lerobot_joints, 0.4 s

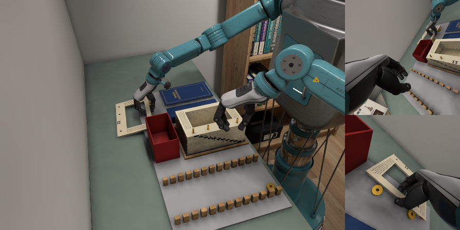R joints 60 19 -51 54 34 -64 32, 644 -217 27, -13 2 -99, 99 -8 -13, 15, tips 15 30 124, 24 60 126, 6 60 125. L joints 79 60 -59 117 73 -77 29, 482 230 271, -1 0 -100, -90 43 0, 20, tips 15 -29 124, 24 -64 126, 7 -64 125. Torso joints 359. Base. Camera 756 698 748, -18 -75 -64, -96 28 -5
{"right_j1.pos": 60.2, "right_j2.pos": 19.0, "right_j3.pos": -50.6, "right_j4.pos": 54.0, "right_j5.pos": 34.0, "right_j6.pos": -63.7, "right_j7.pos": 32.0, "right_grip.pos": 16, "right_thumb_x.pos": 14.8, "right_thumb_y.pos": 30.2, "right_thumb_z.pos": 124.4, "right_index_x.pos": 23.7, "right_index_y.pos": 60.1, "right_index_z.pos": 125.5, "right_middle_x.pos": 6.2, "right_middle_y.pos": 60.4, "right_middle_z.pos": 125.1, "left_j1.pos": 79.2, "left_j2.pos": 59.7, "left_j3.pos": -58.7, "left_j4.pos": 117.2, "left_j5.pos": 73.0, "left_j6.pos": -76.8, "left_j7.pos": 29.3, "left_grip.pos": 21, "left_thumb_x.pos": 14.9, "left_thumb_y.pos": -28.9, "left_thumb_z.pos": 124.4, "left_index_x.pos": 24.0, "left_index_y.pos": -64.4, "left_index_z.pos": 125.6, "left_middle_x.pos": 6.8, "left_middle_y.pos": -64.1, "left_middle_z.pos": 125.1, "t1.pos": 358.8, "forward.pos": 0.0, "left.pos": 0.0, "turn_left.pos": 0.0}

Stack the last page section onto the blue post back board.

{"right_j1.pos": 60.3, "right_j2.pos": 19.3, "right_j3.pos": -50.5, "right_j4.pos": 54.6, "right_j5.pos": 34.1, "right_j6.pos": -64.2, "right_j7.pos": 32.2, "right_grip.pos": 0, "right_thumb_x.pos": 17.8, "right_thumb_y.pos": 54.2, "right_thumb_z.pos": 115.4, "right_index_x.pos": 21.6, "right_index_y.pos": 49.7, "right_index_z.pos": 121.4, "right_middle_x.pos": 5.9, "right_middle_y.pos": 49.9, "right_middle_z.pos": 120.2, "left_j1.pos": 79.2, "left_j2.pos": 59.8, "left_j3.pos": -58.7, "left_j4.pos": 117.2, "left_j5.pos": 73.0, "left_j6.pos": -76.8, "left_j7.pos": 29.3, "left_grip.pos": 21, "left_thumb_x.pos": 15.0, "left_thumb_y.pos": -28.7, "left_thumb_z.pos": 124.1, "left_index_x.pos": 23.9, "left_index_y.pos": -65.0, "left_index_z.pos": 125.6, "left_middle_x.pos": 6.8, "left_middle_y.pos": -64.7, "left_middle_z.pos": 125.0, "t1.pos": 358.8, "forward.pos": 0.0, "left.pos": 0.0, "turn_left.pos": 0.0}
